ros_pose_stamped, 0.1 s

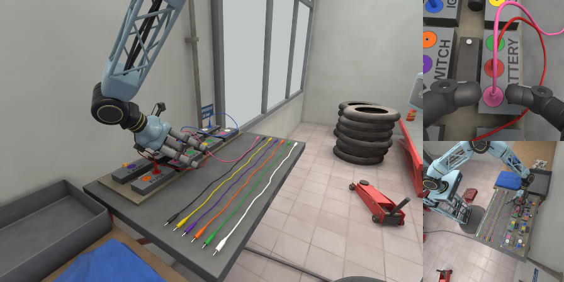R 807 -1 78, -14 -65 -75, -98 20 0, 24, tips 0 -25 157, 30 125 157, 0 22 160, -30 125 157. Base. Camera 416 526 378, 39 -84 -39, -91 -40 -5
pose: {position: {x: 0.8066, y: -0.0013, z: 0.0777}, orientation: {x: 0.591, y: -0.724, z: 0.224, w: 0.277}}
gripper: {position: 0.0239}
thumb: {thumb_x: 0.0000, thumb_y: -0.0248, thumb_z: 0.1573}
index: {index_x: 0.0303, index_y: 0.1245, index_z: 0.1571}
middle: {middle_x: 0.0000, middle_y: 0.0224, middle_z: 0.1598}
ring: {ring_x: -0.0303, ring_y: 0.1247, ring_z: 0.1568}
base: {forward: 0.0000, left: 0.0000, turn_left: 0.000}

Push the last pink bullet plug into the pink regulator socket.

pose: {position: {x: 0.8068, y: 0.0066, z: 0.0975}, orientation: {x: 0.607, y: -0.744, z: 0.175, w: 0.216}}
gripper: {position: 0.0234}
thumb: {thumb_x: 0.0000, thumb_y: -0.0244, thumb_z: 0.1574}
index: {index_x: 0.0303, index_y: 0.1249, index_z: 0.1572}
middle: {middle_x: 0.0000, middle_y: 0.0220, middle_z: 0.1599}
ring: {ring_x: -0.0303, ring_y: 0.1247, ring_z: 0.1569}
